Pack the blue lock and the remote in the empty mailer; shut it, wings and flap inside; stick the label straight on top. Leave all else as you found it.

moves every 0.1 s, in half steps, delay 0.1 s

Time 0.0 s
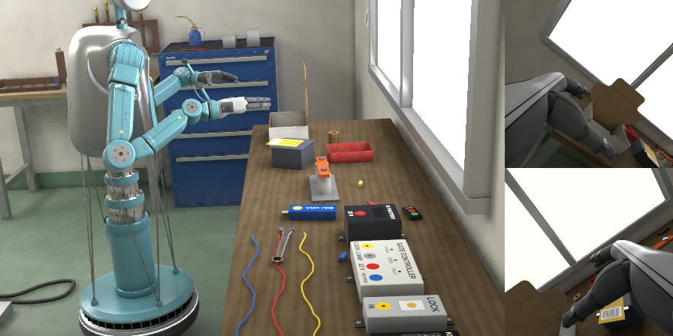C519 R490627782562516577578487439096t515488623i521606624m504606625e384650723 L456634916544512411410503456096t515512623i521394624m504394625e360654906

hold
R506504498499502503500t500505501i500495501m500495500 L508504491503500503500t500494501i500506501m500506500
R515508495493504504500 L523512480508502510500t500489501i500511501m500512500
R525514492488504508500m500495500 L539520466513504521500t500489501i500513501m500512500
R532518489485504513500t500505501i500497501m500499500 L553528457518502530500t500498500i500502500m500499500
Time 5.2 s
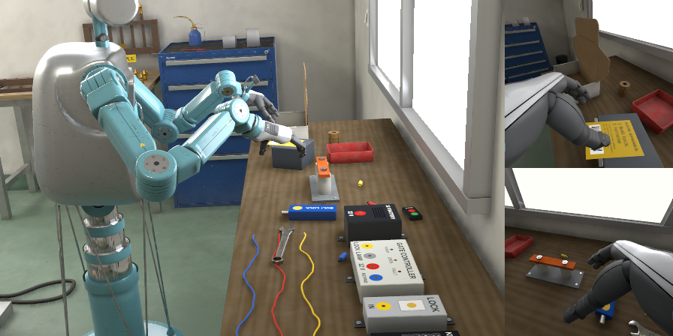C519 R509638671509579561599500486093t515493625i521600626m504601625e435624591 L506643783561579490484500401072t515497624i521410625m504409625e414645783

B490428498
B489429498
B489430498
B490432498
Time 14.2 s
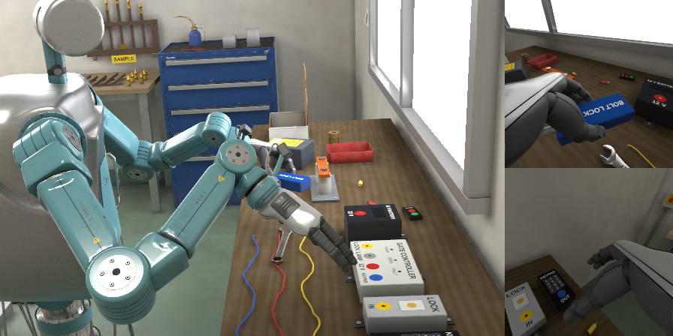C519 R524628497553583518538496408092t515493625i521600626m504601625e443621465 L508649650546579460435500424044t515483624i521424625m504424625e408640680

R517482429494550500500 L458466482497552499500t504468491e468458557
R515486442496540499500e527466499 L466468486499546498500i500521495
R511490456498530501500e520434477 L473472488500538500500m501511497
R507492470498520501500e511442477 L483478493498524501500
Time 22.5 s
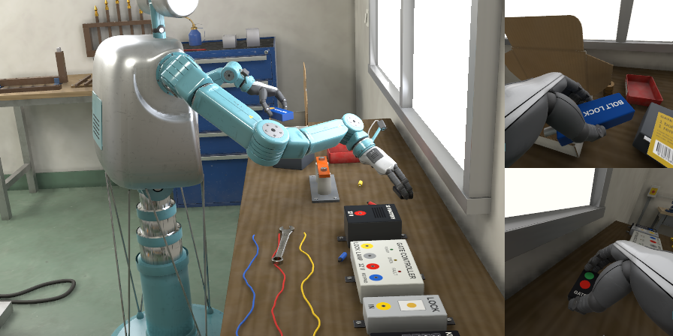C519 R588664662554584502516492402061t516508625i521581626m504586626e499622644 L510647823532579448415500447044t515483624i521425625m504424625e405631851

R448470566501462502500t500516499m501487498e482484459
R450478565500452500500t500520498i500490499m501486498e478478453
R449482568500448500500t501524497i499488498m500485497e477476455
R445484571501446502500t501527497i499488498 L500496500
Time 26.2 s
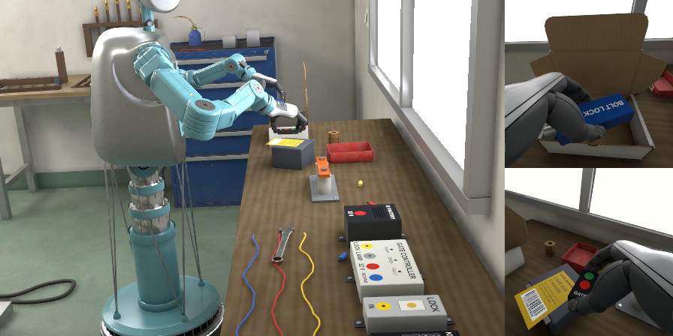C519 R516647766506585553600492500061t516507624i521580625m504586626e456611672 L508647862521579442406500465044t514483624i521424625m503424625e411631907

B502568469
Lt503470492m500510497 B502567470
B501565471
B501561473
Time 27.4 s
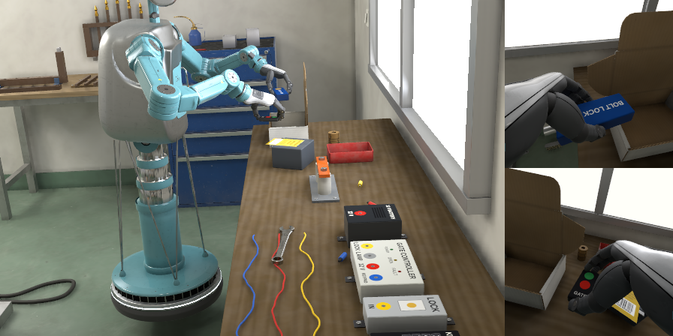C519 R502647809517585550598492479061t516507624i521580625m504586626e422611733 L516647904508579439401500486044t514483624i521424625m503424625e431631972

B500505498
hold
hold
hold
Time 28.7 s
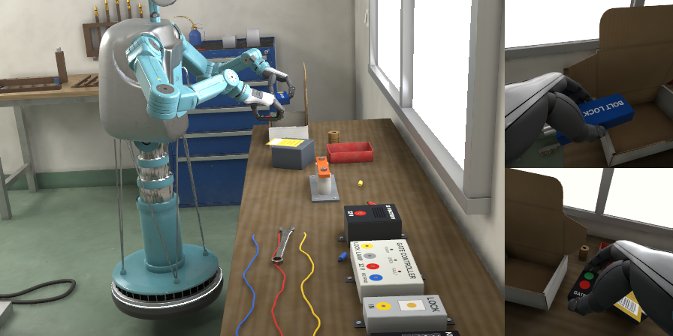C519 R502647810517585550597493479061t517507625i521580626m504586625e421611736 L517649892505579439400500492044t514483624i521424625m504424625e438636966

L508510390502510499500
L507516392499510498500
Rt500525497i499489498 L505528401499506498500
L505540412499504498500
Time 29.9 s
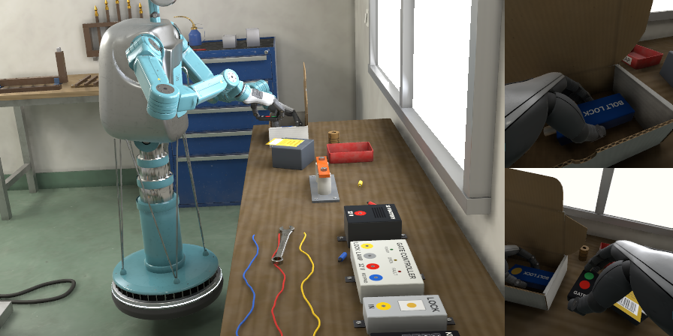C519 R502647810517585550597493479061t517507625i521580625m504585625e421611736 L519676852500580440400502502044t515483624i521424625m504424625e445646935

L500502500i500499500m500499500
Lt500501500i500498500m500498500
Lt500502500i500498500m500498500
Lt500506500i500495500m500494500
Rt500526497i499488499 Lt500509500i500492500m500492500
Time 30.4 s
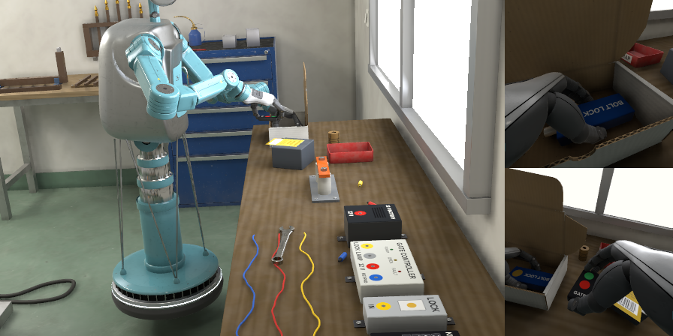C519 R502647810517585550597492479061t517507625i521580625m504585625e421611736 L519677852501579439400502502050t515486625i521422625m504421625e444646934

Lt500506500i500494500m500494500
Lt500502500
L501498502
L501486502m501500500
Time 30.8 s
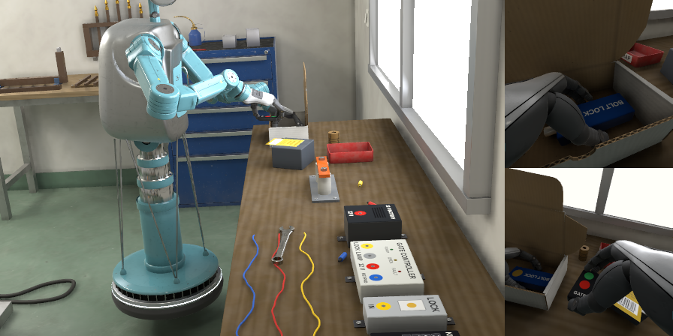C519 R502647810517585550597493479061t517507625i521580626m504585625e421611736 L519677852500580439400502502064t515493625i521415625m503414625e444646934

R501500504 L500470500t500497500i500503500m501503500
R506504519500498500500 L499446498t500492500i500508500m500508500
R510508537500494500500 L500428500t500489500i500512500m500512500
R518510561500492500500 L499416503t500489500i500512500m500512500
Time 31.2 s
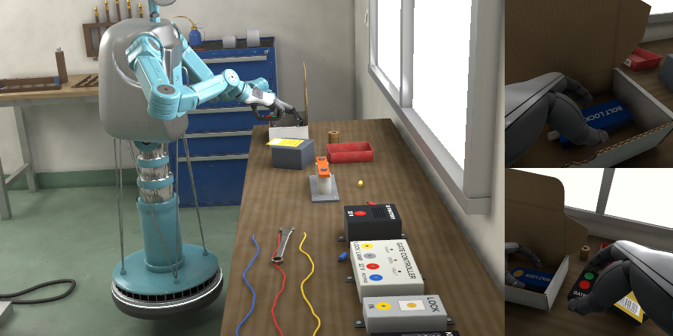C519 R502647812517585551598492479061t517507625i521580626m504586625e423613737 L519670852501580439400502501058t515490625i521418625m504417625e446645935

R524512585501490497500t499525497i499489498 L495410504t500490500i500505500m500505500
R528512598501488497500 L492406509501500496500t500497500i500504500m500504500
R528510604500488500500 L491404518502500493500t500497500e527474518
R529510606500488500500e568532577 L494404527502502493500t501495499i500506499m500503500
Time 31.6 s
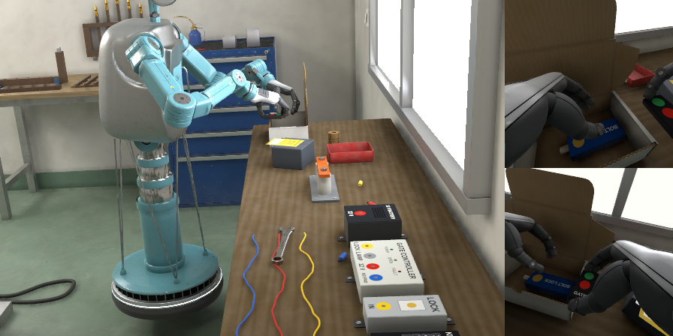C519 R507650829514584552599492487061t516507624i521580625m504586625e433622747 L519651853502580440400503501036t515478625i521428625m504428625e451642936

R529510606501490497500e562524579 L501400535501502491500t500498500i500501500m500501500
R530512604501490497500 L508400544501502491500i500499500
R530514604501490497500 L514404548499500492500
R528522603502492499500t501526497 L522408554499500492500
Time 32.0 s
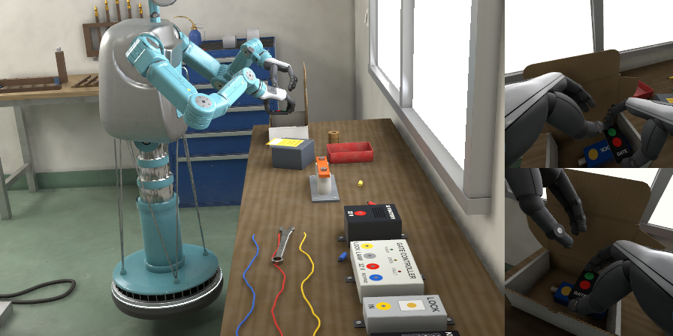C519 R513652852510584554600491495061t516507624i521580625m504586625e447628765 L519630860506580441400510502031t515476624i521431625m504430625e457634941

R526532597500496500500 L529412556501502491500
R523546581 L540424556503502489500
R517558564e506518563 L550440555502500487500
R511568539e494518540 L556466541502500487500
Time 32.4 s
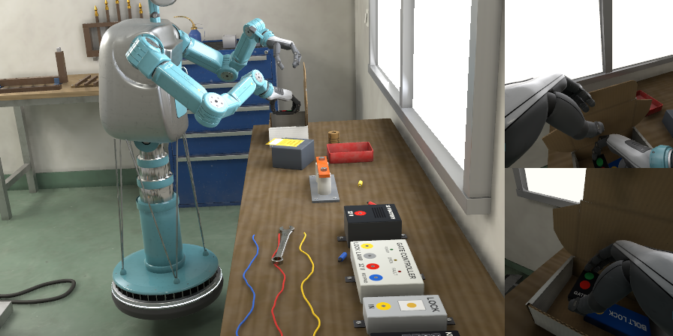C519 R519659872508584554600491499061t516507624i521580625m504586625e454632784 L525611872512580441401517503032t515477625i521430625m504430625e462625947

R506570517 L555490526501502489500
R501562504 L539506510501502491500
R500548500 L522512501500500494500
R499532498 L508510497
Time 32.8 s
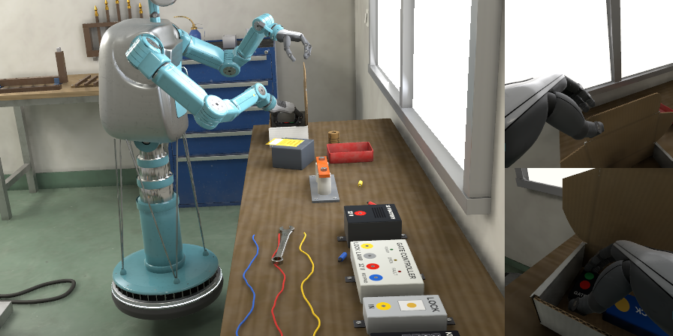C519 R521673878508584554600491499061t516507624i521580625m504586625e452636791 L536607879518579442403525504032t515477625i521430625m504430625e464621949

R499518498t501520498i499491499m501489498 L502504499
Rt500507500i500497500m500496500
R500498500500500500500t500499500i500501500m500501500
R500496500t500499500i500502500m500501500
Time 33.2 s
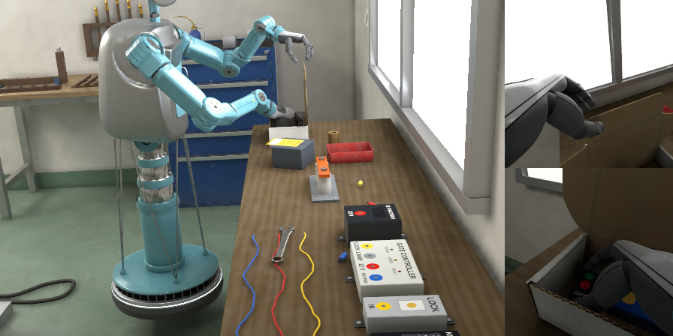C519 R520677878508584554600491499062t516507624i521580625m504586625e450638792 L537608878519579442403526504032t515477625i521430625m504430625e463622949

R500492500t500498500i500503500m500501500
R502490499t500498500i500503500m500502500 L500500500
R502490499t500495500i500507500m500505500
R500492500t500492500i500513500m500509500
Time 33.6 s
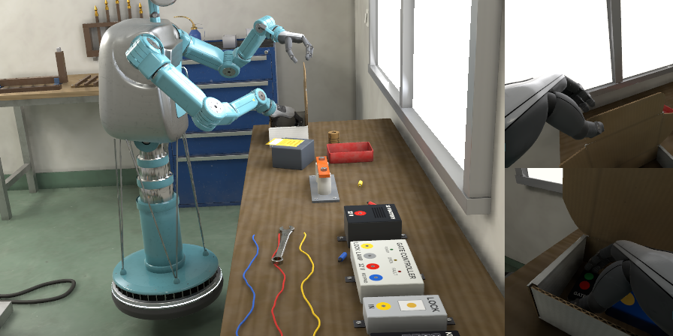C519 R520676878508584554600491499067t516504624i521583625m504588626e451638791 L537609879519579442403526504032t515477625i521430625m504430625e463622949

Rt499495500m500506500
R500498500
hold
hold
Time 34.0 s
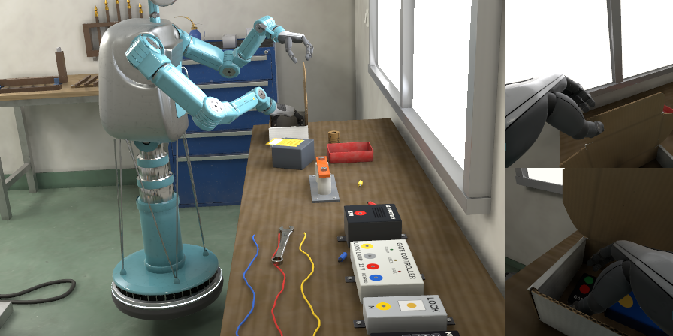C519 R521675878508584554600491499083t515498624i521595625m504596626e451637791 L537609879519579442403526504032t515477625i521430625m504430625e463622949

hold
R500486500 L502510493t500494500i500505500m500505500
R500468500t500502500i500497500m500498500 L505520484
R500446500t500505500i500495500m500496500e517480488 L507530477t500494500i500505500m500505500
R499430498i500495500m500496500e523472486 L507532477t500495500i500505500m500505500
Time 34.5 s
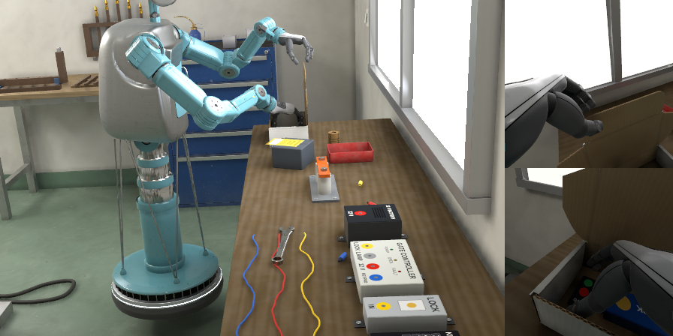C519 R521671878508584554600491499082t515498624i521595625m504595626e452636791 L538611877519579442403526504024t515473625i521433625m504433625e463623948

R496418495t500504500i500496500m500496500 L506530479t500495500i500505500m500505500
R494416487501500502500t500508500i500494500 L506522485t500495500i500505500m500505500
R489418474503500503500t500501500i500499500 L503512491t500495500i500505500m500505500
R484420465504500505500t500507500i500495500m500497499 L501504496t500495500i500505500m500505500
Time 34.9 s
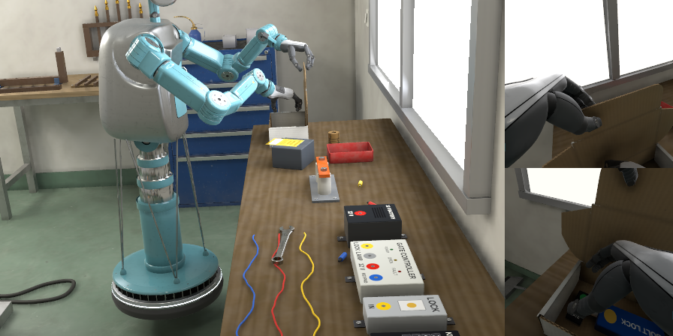C519 R520655876508584554600491499070t515505625i521588625m504591626e456631787 L539617873519579442403526504013t515467625i521439625m504439625e463626945

R483416455504500507500t500498500i500502500m500499500e511464456 Lt500495500i500505500m500505500
R486412450504500507500e511458452 L500500500t500495500i500505500m500505500
R491408446507500508500m500501500e510456454 Lt500494500i500506500m500505500
R494406445507500508500e510454461 Lt500492497i499505498m500502499
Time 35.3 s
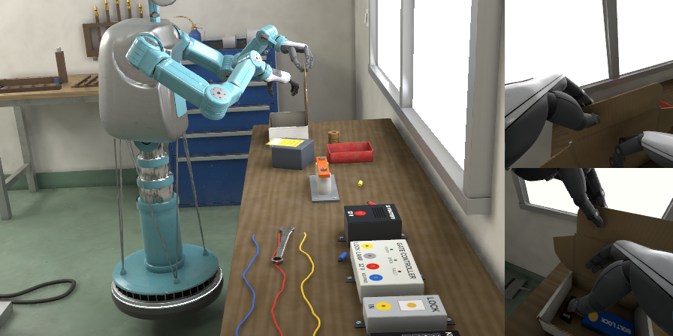C519 R516637867505582557600495498067t515506625i521588625m504589626e458624778 L539617872519579442403526504002t515462625i521444626m504445625e462626944

R501406445505502509500e511452465 L498500501501500496500t502479491i499513494m500505497
R507406445505502509500e511450471 L496502499501500489500t504467482i498521488m501509494
R520408445508500510500e511448475 L494502500500500481500t505465480i498524487m501511493
R531414448508500512500 L490500501498500473500t504466481i497525487
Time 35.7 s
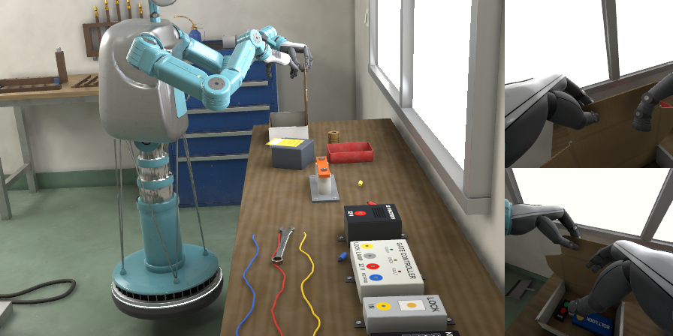C519 R516616856501580561600502497069t515505625i521589625m504590625e460614770 L539618872522578442404529504000t516458624i522445626m504447625e462627945

R548436453511502515500 L488502502498500467500m500511494
R562464465511502515500 L486502503498500463500
R568504482511502515500 L484504501498500463500
R565536498511502513500 L484504501498500463500
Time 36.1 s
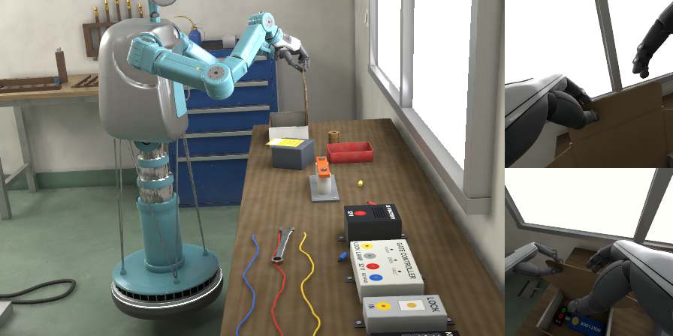C519 R526602846493574567599512497069t515505625i521589625m504590625e463605769 L537618872539571441413550503000t517458624i522445626m505448624e454634947

R549550509507502508500 L484506501498500463500
R532544513504502505500 L484508501498500461500
R516528510 L483510499498500461500
R508514504 L485512499499500460500
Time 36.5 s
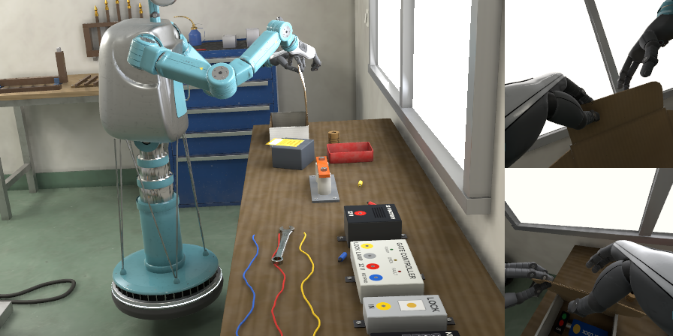C519 R536610847488569571598520497069t515505625i521589625m504590625e465606775 L534619872556557440430572502000t517458624i522444626m504448624e444643947

L485514499499500460500
R500504500 L484518501498500461500
R500508500 L485522501498500463500
R500518500 L487524500499498465500t501467482i497527486
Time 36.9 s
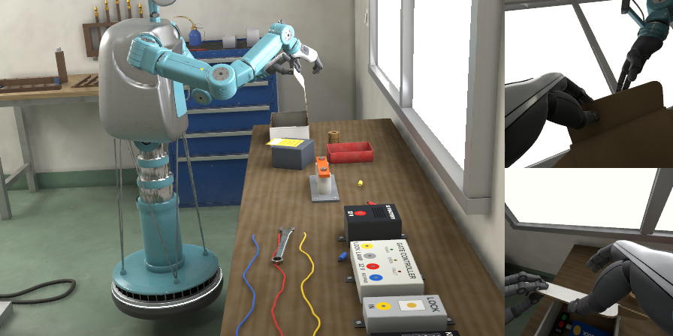C519 R537612847488569571598520497069t515505625i521589625m504590625e465607776 L531621872570538440453588502000t517457624i522444626m504448624e433650943

R502532499 L487530500498498467500
R502542499 L489538499499500471500
R502546499 L494542500501500477500
R500546500 L498542501501500483500t501476488i498521490m500509495
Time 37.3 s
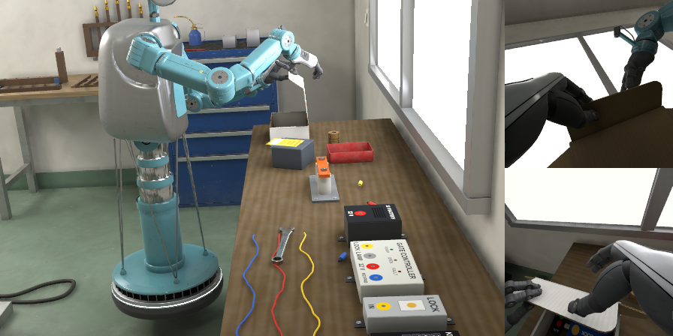C519 R537618847488569571598520497069t515505625i521589625m504590625e464611776 L527624872577519439477597501000t516456623i521444626m504446625e425655935

R502540499 L502538499499500490500t501492497i499507497m500504498
R502534499t500502500i500497500m500497500 L504530501500498494500t501500500i500499500m500501500
R500528500t500508500i500492500m500492500 L504520501t501501500i499497501m501500500
R498520501t500511500i500488500m500488500 L504512501501500502500t501501499i500497500
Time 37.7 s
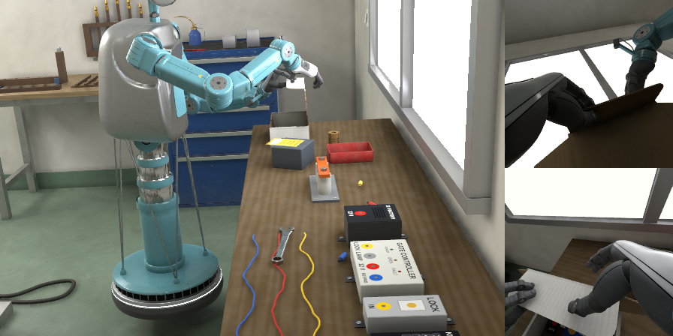C519 R537627847488569571598520497069t515505625i521588625m504589625e462615775 L526630872579509440489599500000t515458624i521444626m504444626e423657931

R496512501t500506500i500494500m500493500 Lt501502500i500498500m500501499
R494510500t500510499i500495499m500498499 Lt500506500i500495500m500498499
R494508500t501523496i499487498m500495498 L499502503t500514501i500491500m500490499
R492508501t502536491i499479495m500489497 L490500509t499514500m500488498
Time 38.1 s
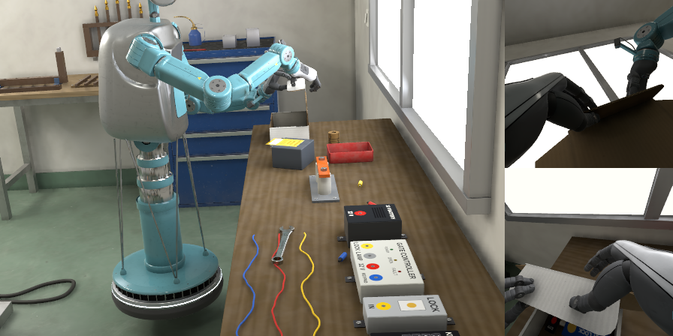C519 R536629847488569571598520497052t516512625i521578625m504579625e461617775 L527631873579510440488599501005t516461624i521440626m504441626e423657931

R492508503t501537489i499478495m500486498 L477496518t499509500m500493499
R494508502t496491502i501507502m500501502 L465494526m500498500e462506519
R496512499t494480504i501512503 L459494535m500501501
R496518499t493479504i501511502m500504502 L458494539499500503500t501500500i500498500m500499501
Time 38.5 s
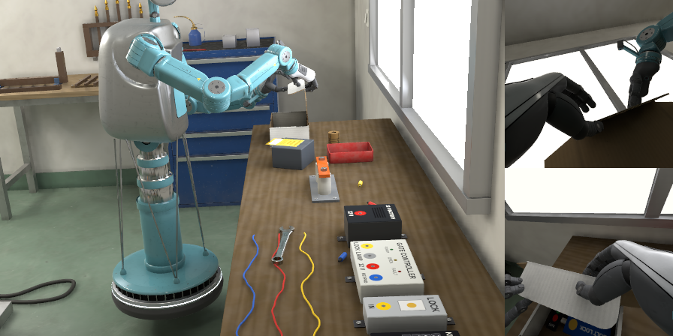C519 R535630847488569571598520497017t520535621i520565624m504569624e460618774 L522631876579510440488599501029t515476624i521433626m504432624e418657934

R498524501t492488501i500502500 L470494542497500509500
R500526500t492497500i500497500m500498500 L483496546497500516500t500499500
R503530501t491504500i500497500m500499500 L497500549495502523500
R504532501t493506500i500497500m500497500 L509502554493502530500
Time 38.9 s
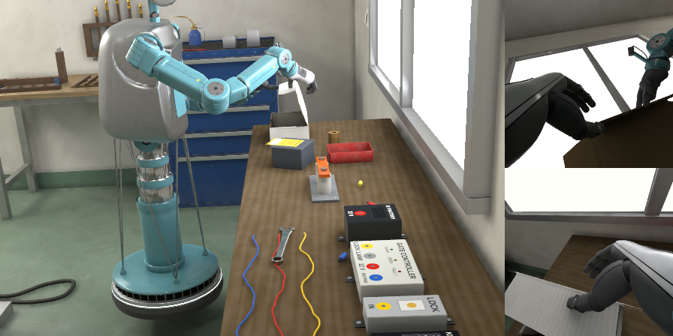C519 R534632847488569572598521497051t519508625i521574626m504573625e459619774 L515630885578515440481598499032t516478625i521431626m504431625e409657942

R506530500t496506499m500499499 L520506554492500534500
R506530500t497511499i500497499m500499499 L526508554493500536500
R506528500i500497499 L530510551494502538500
R505524503 L533512548494502538500
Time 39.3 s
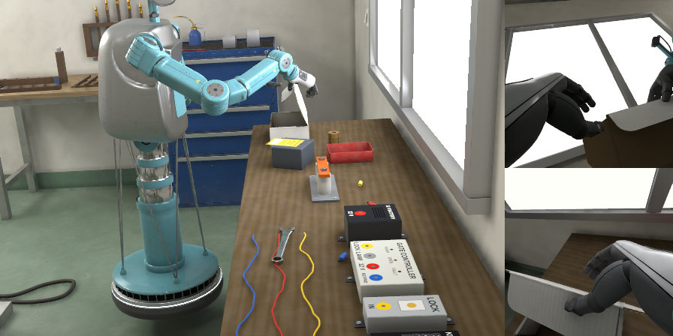C519 R535635847488569572598521497052t521504624i521571625m504571625e459620774 L518631897572530438458591495030t515476625i521431626m504431625e410651956

R503512503t494508500i500502500m500502500 L535514543492500539500
R500500500t496504500i500507501m500505501 L538514538491500537500
R496490499t496502500i500509501m500507501e501492491 L539514534493502536500
R496480499i500507500 L539516529494502538500
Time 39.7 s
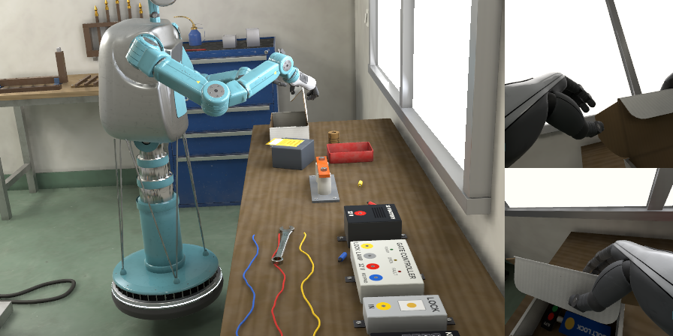C519 R535637847488569571598521497045t518512624i521572625m504573625e458621775 L525635906561545434434575490030t515476625i521431626m504431625e418641970

R494472500t496502500i500504500m500504500 L537516523494500538500
R494466500t496503500 L536516520494500538500
R496456499t496503500m500501500 L534514514494502538500
R499450496t498502500i500497500m500497500 L534514508494502538500
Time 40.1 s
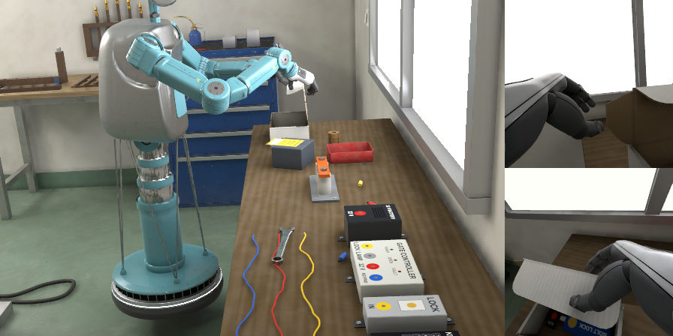C519 R534631848488569571598520496052t516513624i521579625m504579625e459618773 L532639911546556431416553487030t515476625i521431626m504431625e429627979

R497448486i500495500m500491500 L530512503494500538500
R497456472501502497500t501500500i500495500m500495500 L527510498493500536500
R499472446503504495500i500495500m500495500 L522508491493502536500
R500492422503506495500i500495500m500496500 L518508485495502535500
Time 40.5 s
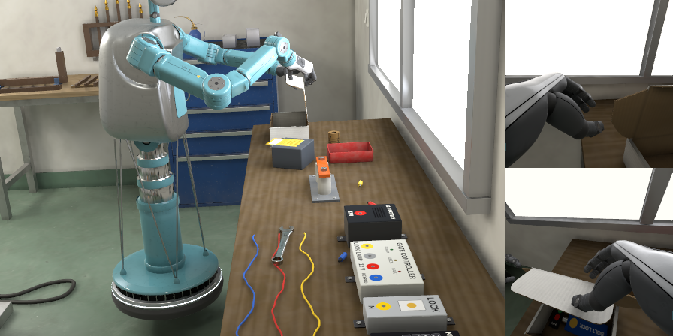C519 R533621844489569571598520496045t514515624i521575626m504573625e460614771 L538642912529563428405527486030t515476625i521431626m504431625e440613982

R499510408502506493500t500505500i500497500m500498500 L511504482496502531500e535474486
R500524399502506493500t501518498i500491498m500495499 L506502481496500525500e525484487
R503538400503506491500t500505500i500498500m500499500 L504500488497500516500
R507552405503508491500t500504500 L502500493498500507500
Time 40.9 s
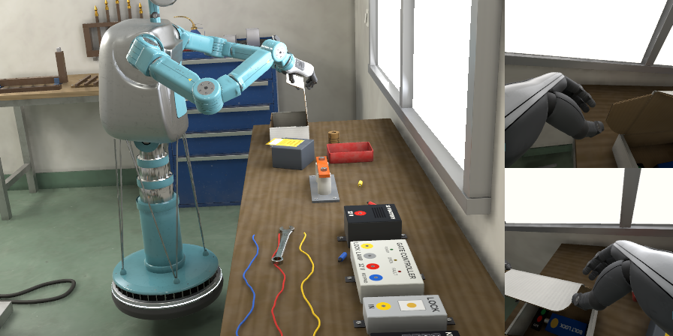C519 R533622825496569573599515492034t515520624i521569625m504570625e452616760 L540643909513565425401504486030t515476625i521431626m504431625e448607979

R507566420503510489500t500508498i500495499m500497499 L499502498499500503500
R508572441504512486500t500501500i500501500m500501500 L500500500
R507566470504512486500
R506554494503512489500e473526501
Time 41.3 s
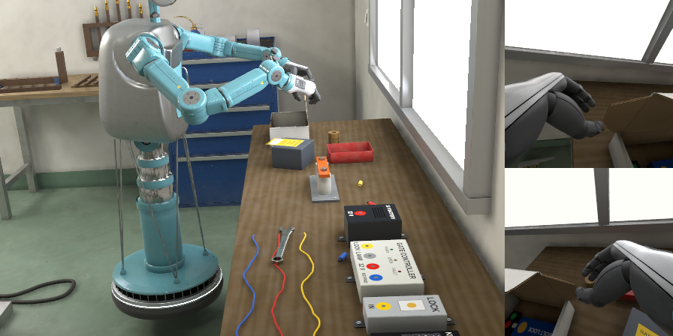C519 R535635808507567574599506485022t515529623i521565624m504567625e441622753 L540643908511564424401500486030t515476625i521431626m504431625e449606979

R505532509501508491500e486516503
R504514511503504495500
R501506508
hold
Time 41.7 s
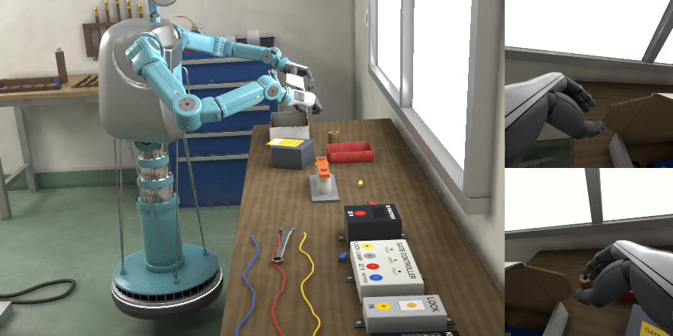C519 R537643808516564575598500479029t515525624i521569625m504569625e438626753 L541643908511564424401500486030t515476625i521431626m504431625e449606979

hold
hold
R498500513499500496500t500504500i500496500m500495500 L500500487499500498500t500494500i500507500m500505500
R496500525498502494500 L498502473501502496500
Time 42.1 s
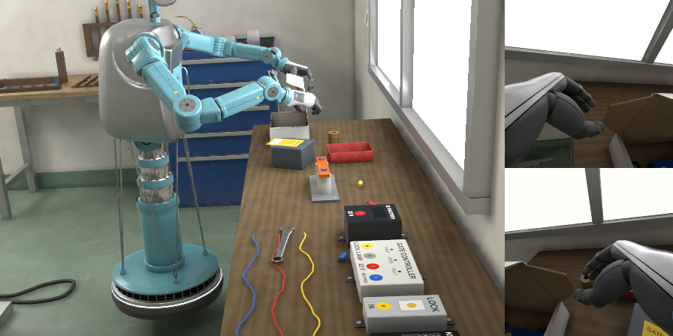C519 R537643809516564575598500479029t515525624i521569625m504569625e437626753 L541643908511564424401501486029t515475625i521431626m504431625e449606979

R495500535500502494500i500496500m500495500 L496502463500502494500t500495500i500507500m500505500
R494500540500502494500t500503500i500496500m500495500 L497500459498502494500t500495500i500507500m500505500
R497502535t500503500i500496500m500495500 L499500465499502496500t500496500i500507500m500505500
R500500525t500503500i500495500m500495500 L498500475t500495500i500508499m500505500
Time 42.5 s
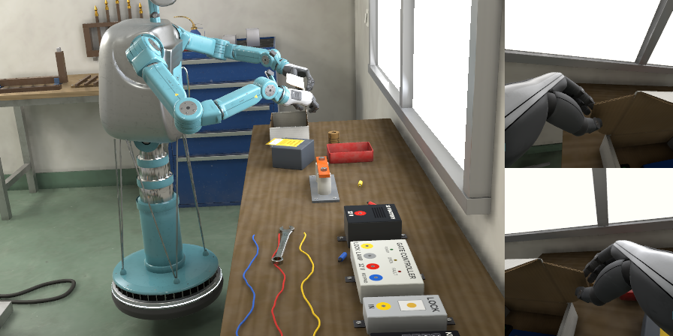C519 R536643817520564574597495478018t515530624i521563625m504562625e437629756 L540643900512563424401504488014t515468625i521440626m504438626e451609976

R500500513t500503500i500495500m500495500 L499500485t500495500i500508499m500505500
R499500504t500503500i500495500m500495500 L500500494t500495500m500505500
R499500503500502500500t500504500i500495500m500495500 L499500498500498500500t500495500m500506500
R498500501500504500500i500495500m500495500 L497502499500496500500t500499500i500501500m500506500
